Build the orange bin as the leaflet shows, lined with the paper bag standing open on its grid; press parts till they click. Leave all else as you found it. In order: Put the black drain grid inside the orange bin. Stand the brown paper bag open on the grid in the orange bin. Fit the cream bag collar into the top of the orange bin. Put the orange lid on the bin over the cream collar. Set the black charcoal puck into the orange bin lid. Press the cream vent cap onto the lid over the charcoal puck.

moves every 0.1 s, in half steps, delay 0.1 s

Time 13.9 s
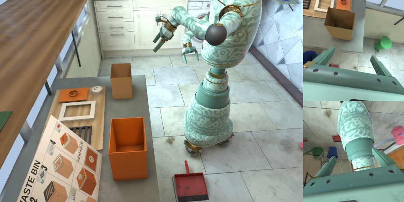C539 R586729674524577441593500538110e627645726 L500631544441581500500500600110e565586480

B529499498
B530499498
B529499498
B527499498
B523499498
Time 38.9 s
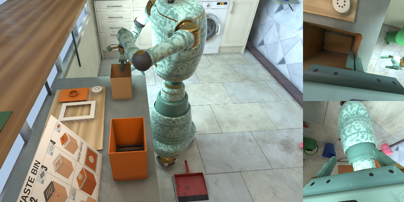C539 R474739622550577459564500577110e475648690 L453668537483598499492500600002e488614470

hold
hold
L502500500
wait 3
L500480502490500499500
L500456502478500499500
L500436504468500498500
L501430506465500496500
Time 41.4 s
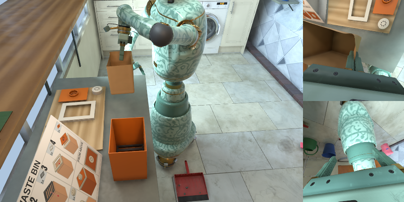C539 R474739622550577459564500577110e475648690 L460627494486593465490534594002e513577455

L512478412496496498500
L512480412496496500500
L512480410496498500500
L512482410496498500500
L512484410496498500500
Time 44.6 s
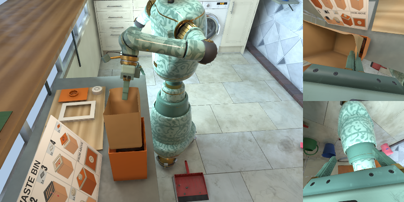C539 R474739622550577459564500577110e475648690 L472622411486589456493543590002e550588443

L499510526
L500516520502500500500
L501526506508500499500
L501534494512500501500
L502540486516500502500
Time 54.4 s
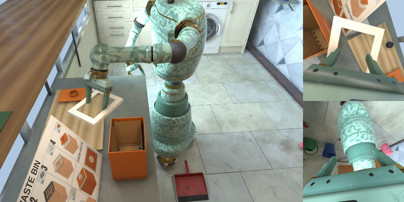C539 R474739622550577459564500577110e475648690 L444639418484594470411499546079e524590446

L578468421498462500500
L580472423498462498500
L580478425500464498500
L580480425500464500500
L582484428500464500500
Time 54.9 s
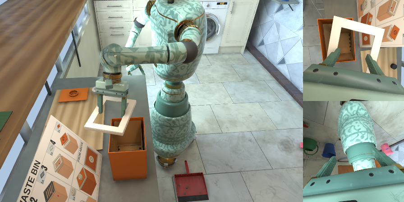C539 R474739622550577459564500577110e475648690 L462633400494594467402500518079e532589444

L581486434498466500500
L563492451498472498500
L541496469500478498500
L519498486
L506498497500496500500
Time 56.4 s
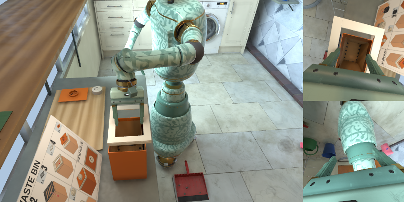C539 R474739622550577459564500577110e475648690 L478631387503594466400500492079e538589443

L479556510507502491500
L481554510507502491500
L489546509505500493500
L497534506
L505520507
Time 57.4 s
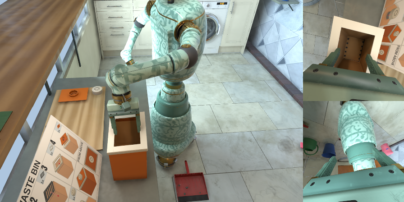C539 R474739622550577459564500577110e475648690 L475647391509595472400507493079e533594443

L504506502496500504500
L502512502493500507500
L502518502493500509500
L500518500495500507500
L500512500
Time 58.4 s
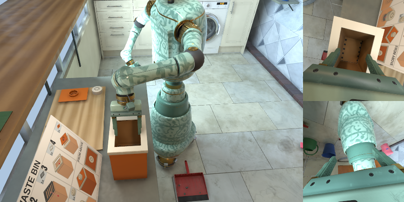C539 R474739622550577459564500577110e475648690 L475650391502594466400500493079e539596442

L502520498502500500500e500502500
L502528498e498502500
L502530498
hold
hold
hold
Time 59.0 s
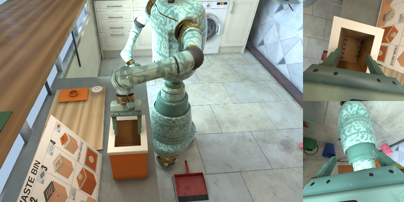C539 R474739623550577459564500577110e475648690 L475650391502594466400500493079e538595442

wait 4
L502518498
L502506500
L502496500
L502488500
L500486500500500500500
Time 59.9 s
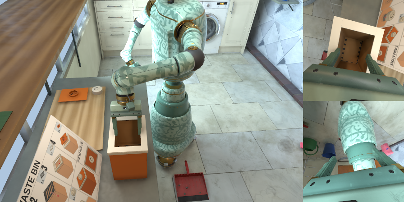C539 R474739622550577459564500577110e475648690 L476649391503594466400500493079e539595442

hold
hold
L500496502
hold
hold
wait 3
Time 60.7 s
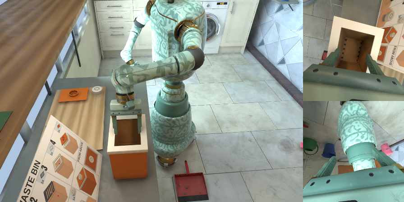C539 R474739622550577459564500577110e475648690 L475648391502594466400500493079e539595442

hold
L502504502
L502510502
L500508502
hold
L500500500
L500500500500500500490
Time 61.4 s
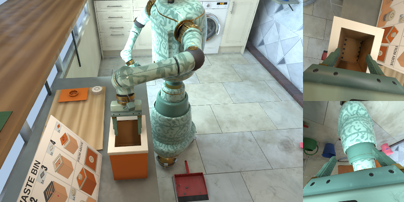C539 R474739622550577459564500577110e475648690 L476650391503594466400500493079e539595442

L500500500500500500490
L500500500502500500490
L502500500502500500489
hold
hold
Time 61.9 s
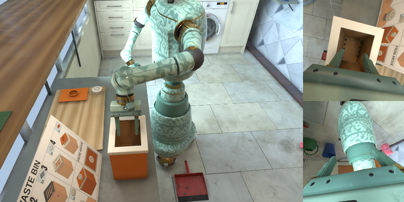C539 R474739622550577459564500577110e475648690 L475650391503594466400500493058e539595442

hold
L500474502
L496448504498502500504
L484440520498506500500
L470450538496510500507
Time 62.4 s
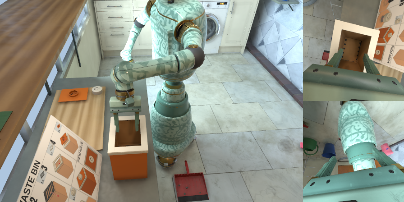C539 R474739622550577459564500577110e475648690 L474642393502594465400500495062e539592443

L452468560494514501500
L438482575494520501507
L427496587494522501500
L428504589494522501500
L428510589494524501500
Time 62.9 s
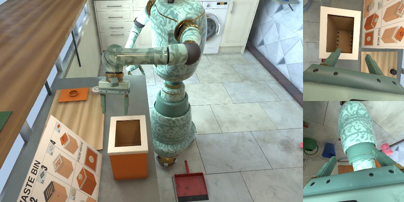C539 R474739622550577459564500577110e475648690 L458638412495592460401500512076e532590444

L428514589494524501500
L428518589494522503500e449496516
L428520589494522503500e446496518
L430520589494522503500e440498523
L430522589494522503500
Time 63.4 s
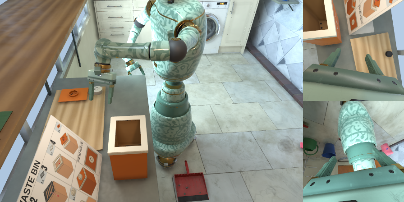C539 R474739622550577459564500577110e475648690 L439642435486589457405500531076e519589449

L429526587494522503500
L428526589494522505500
L431526586494522505500
L429528587494522505500
L431530586494520505500
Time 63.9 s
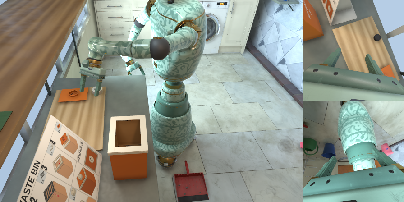C539 R474739622550577459564500577110e475648690 L421649457475586456413500549076e502592457

L429530587494520505500
L431532586494520505500
L431532586494520505500
L433534584494520505500
L431536584495520507500
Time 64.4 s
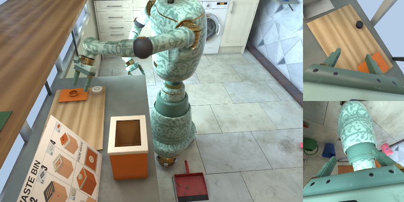C539 R474739622550577459564500577110e475648690 L404657478465583457422500562076e489597469

L433540582495520507500
L433544584493520507500
L439548579493520507500
L442552573495518507500e469540582
L457550551495514507500e481532565
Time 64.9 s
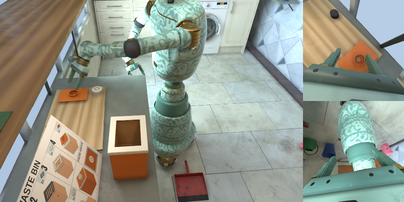C539 R474739622550577459564500577110e475648690 L387669499454579459434500575076e476607489

L473544531497512506500e489528542
L489528511
hold
hold
hold
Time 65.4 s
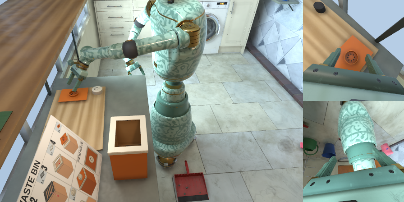C539 R474739622550577459564500577110e475648690 L382677505449577461439500579076e473613499

hold
hold
hold
L500498500
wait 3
L502524498
L500548498
L500558498
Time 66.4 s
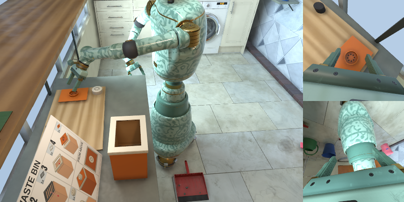C539 R474739622550577459564500577110e475648690 L382680504449577461439500579076e473616500

L500546498
L502524500
L502508500
hold
L502500500498500500460
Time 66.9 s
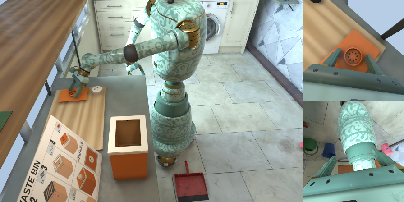C539 R474739622550577459564500577110e475648690 L382688504449577461439500579076e473621503

L502498500498500500460
L500498500500500500460
L500498500502500500490
L500500500500500500490
L502500500500500500490
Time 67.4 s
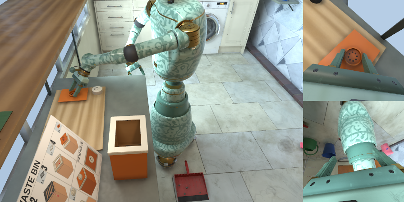C539 R474739622550577459564500577110e475648690 L381688504449577461439500579053e473621503

hold
hold
hold
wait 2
L502474498
L507450491500498500500
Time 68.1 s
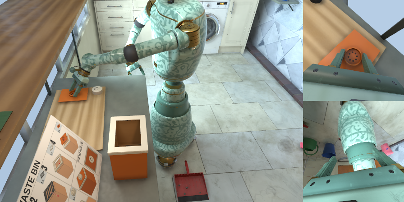C539 R474739622550577459564500577110e475648690 L382688504449577461439500579053e473619502

L521430469500490500500
L539426451500484500500
L549428434500478500500
L556436425500472500500
L561442421500468500500
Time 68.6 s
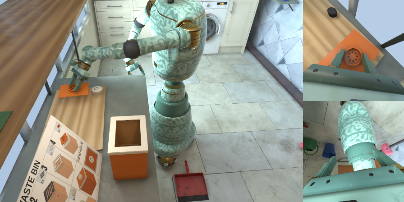C539 R474739622550577459564500577110e475648690 L388672495453576456431500573053e476607489

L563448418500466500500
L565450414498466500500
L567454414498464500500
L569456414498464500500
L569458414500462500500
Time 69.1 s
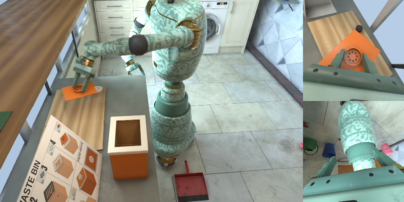C539 R474739622550577459564500577110e475648690 L406657472469576443412499547053e487594472

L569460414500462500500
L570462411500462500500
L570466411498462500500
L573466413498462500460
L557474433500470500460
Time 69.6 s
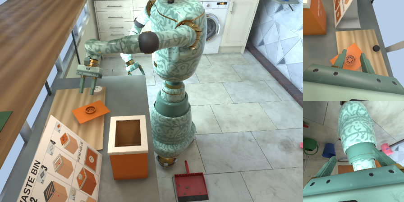C539 R474739622550577459564500577110e475648690 L424648450488575435401498516042e498587462

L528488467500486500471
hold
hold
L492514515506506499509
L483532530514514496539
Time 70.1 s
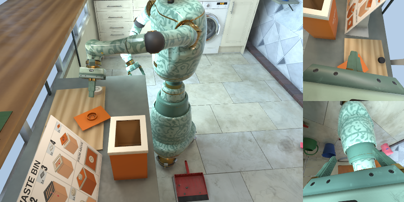C539 R474739622550577459564500577110e475648690 L430646444494575435400498507000e500586460

L472562541517522494500
L465586544521528494532
L468604536521530494500
L477604525518532496508
L486588516512526499500
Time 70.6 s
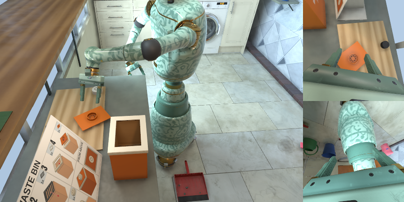C539 R474739622550577459564500577110e475648690 L422666453486586450404501528077e496600461

L493562509508518499500
L496534504504510500500
hold
hold
hold
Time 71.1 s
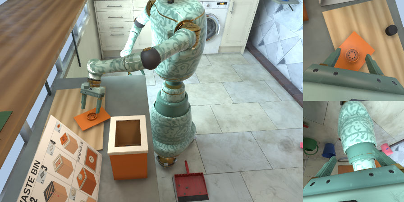C539 R474739622550577459564500577110e475648690 L420677455482588456408500539076e497605460

L500524500
L498550500
L498558500
L498546500
L502526500
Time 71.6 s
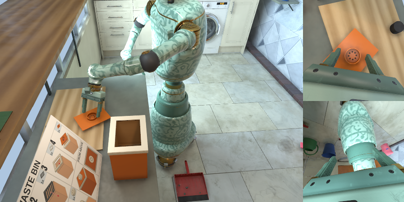C539 R474739622550577459564500577110e475648690 L420686455482588457408500539076e495612462

L502508500
hold
L500500500500500500460
L500500500500500500460
L500500500500500500460
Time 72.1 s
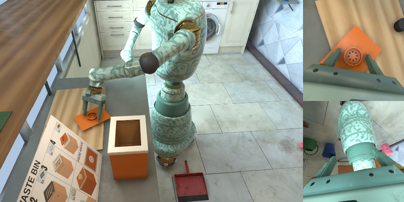C539 R474739622550577459564500577110e475648690 L420688455482588456408500539072e495612462

L500500500500500500490
L500500500500500500490
L500500500500500500490
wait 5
L502476500
L504448498500498500500
L513420488500490500500
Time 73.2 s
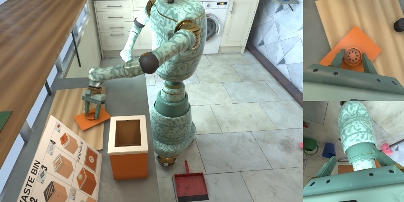C539 R474739622550577459564500577110e475648690 L420685455481588456408500539053e496609461

L522406481500482500500
L531404470500474502500
L540406461498468500500
L547410450498464500500
L550414446498464500500
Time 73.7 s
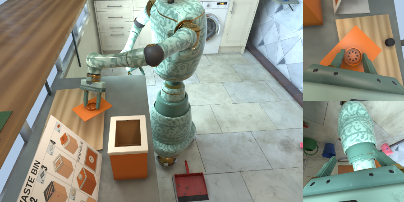C539 R474739622550577459564500577110e475648690 L427662448490588453402499520053e502596457

L553422438498464498500
L557428433498462498500
L557438431500462498500
L560442427500464498500
L564450422500466498500
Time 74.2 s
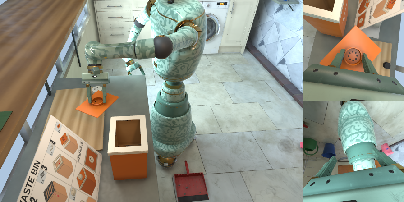C539 R474739622550577459564500577110e475648690 L440645433504587451400500491053e509588454

L566458422500466498500
L568468422500466500500
L570474422500468500500
L572482423500468500500
L569490430502470502500
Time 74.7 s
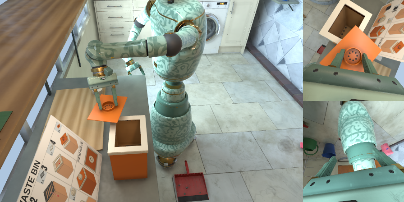C539 R474739622550577459564500577110e475648690 L457636413519588456408500461053e518584450

L552498448500474502500
L536502466500482502500
L518502484500490500500
hold
hold
